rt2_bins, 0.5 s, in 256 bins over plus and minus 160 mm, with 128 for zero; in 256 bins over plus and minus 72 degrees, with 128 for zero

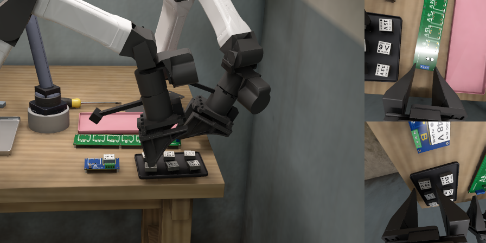R 343 14 39, 18 19 -96, -74 67 0, 43. L 288 166 34, -33 -34 -88, -73 68 0, 40. Camera 1153 -797 636, -61 68 -41, 73 68 5

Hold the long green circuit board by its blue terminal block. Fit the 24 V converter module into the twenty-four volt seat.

0 127 128 120 128 128 128 109 129 128 122 128 127 128 119
